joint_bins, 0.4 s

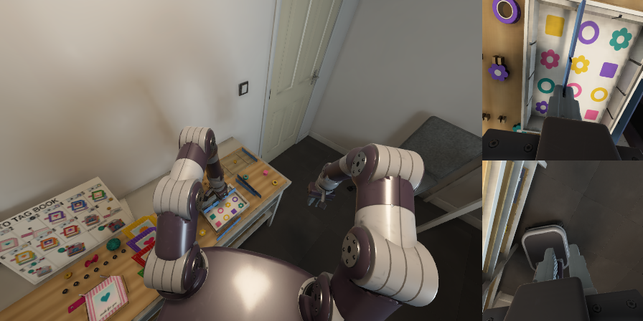R joints 6 23 35 92 1 30 -7, 442 -230 1021, 0 0 -100, 0 -100 0, 20. L joints 5 47 21 101 0 10 -41, 423 221 913, 1 0 -100, -59 -81 0, 2. Torso joints 837. Base. Camera 20 17 1711, 65 14 -74, 21 -98 0

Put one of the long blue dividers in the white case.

128 128 128 128 128 128 128 54 129 133 128 123 129 127 126 0 128 128 128 128
